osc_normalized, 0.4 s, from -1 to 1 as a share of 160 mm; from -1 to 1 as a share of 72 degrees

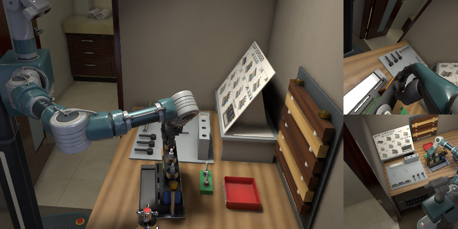R 536 -316 152, 0 1 -100, -7 100 1, 30, tips 15 28 124, 24 72 125, 7 74 125, -10 40 65, -21 39 58. Base. Camera 357 -1204 750, 18 86 -47, 98 -19 2

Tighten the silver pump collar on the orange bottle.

[-0.007, -0.005, -0.001, -0.004, 0.003, -0.446, 0.73, 0.002, 0.048, -0.019, -0.002, -0.027, -0.005, -0.001, -0.023, -0.007, 0.000, -0.001, -0.017, 0.004, 0.003, -0.016, 0.000, 0.000, 0.000]
